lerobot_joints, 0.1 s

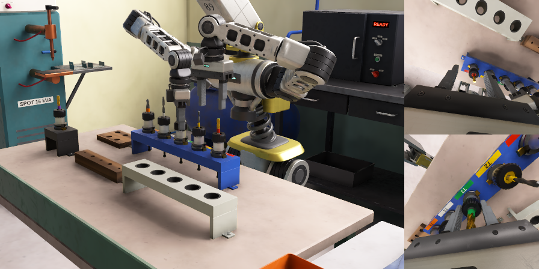R joints 126 13 -109 114 -60 70 119, 314 -1 148, 0 0 -100, 50 87 0, 41. L joints 120 52 -89 110 -63 106 -106, 365 212 261, 0 0 -100, 21 -98 0, 58. Torso joints 347. Base. Camera 1236 1234 561, -61 -74 -28, -77 63 0
{"right_j1.pos": 126.0, "right_j2.pos": 13.4, "right_j3.pos": -108.8, "right_j4.pos": 113.9, "right_j5.pos": -60.1, "right_j6.pos": 69.6, "right_j7.pos": 119.0, "right_grip.pos": 38, "left_j1.pos": 120.3, "left_j2.pos": 52.4, "left_j3.pos": -89.2, "left_j4.pos": 110.2, "left_j5.pos": -63.0, "left_j6.pos": 106.3, "left_j7.pos": -106.1, "left_grip.pos": 53, "t1.pos": 347.2, "forward.pos": 0.0, "left.pos": 0.0, "turn_left.pos": 0.0}

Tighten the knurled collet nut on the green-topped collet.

{"right_j1.pos": 125.7, "right_j2.pos": 13.5, "right_j3.pos": -108.6, "right_j4.pos": 113.9, "right_j5.pos": -60.3, "right_j6.pos": 69.8, "right_j7.pos": 118.2, "right_grip.pos": 28, "left_j1.pos": 120.3, "left_j2.pos": 52.4, "left_j3.pos": -89.2, "left_j4.pos": 110.2, "left_j5.pos": -63.0, "left_j6.pos": 106.3, "left_j7.pos": -106.1, "left_grip.pos": 53, "t1.pos": 347.1, "forward.pos": 0.0, "left.pos": -0.1, "turn_left.pos": 0.0}
